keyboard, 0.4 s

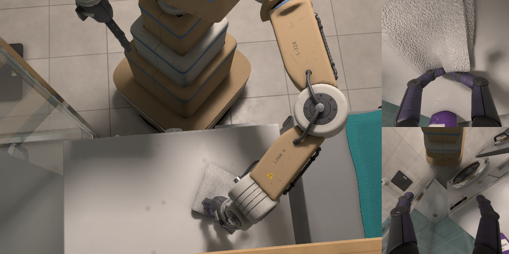R -204 867 450, 0 100 0, 76 0 -65, 126, tips 0 -74 146, 0 74 147. L 58 1062 23, -23 97 -4, 68 13 -72, 5, tips 0 14 143, 0 -8 141. Camera 1935, 0 97 24, 100 0 0

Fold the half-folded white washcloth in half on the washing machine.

L> r2 s1 z13 thumb 0 6 3 index 0 -8 3
